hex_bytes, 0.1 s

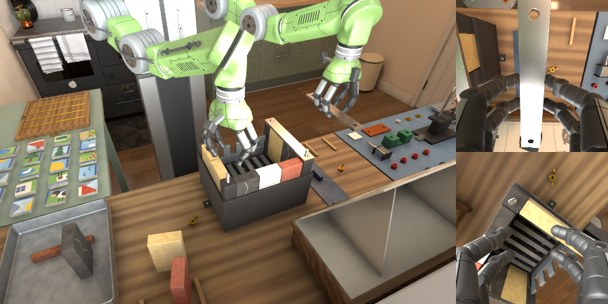R 0 419 502, -1 100 0, -86 -1 50, 50, tips 19 -33 146, 18 33 146, -18 33 146, -18 -33 146. L 292 394 662, -1 100 0, 93 0 38, 26, tips 18 21 146, 18 -21 145, -18 -21 146, -18 21 146. Base. Camera 631, -1 64 77, 100 1 0

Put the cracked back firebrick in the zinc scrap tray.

80E7617F17F77F69D2998800800800800800800800800800800800800800800800800800800EB3800800800800800800800800800800800800800800800
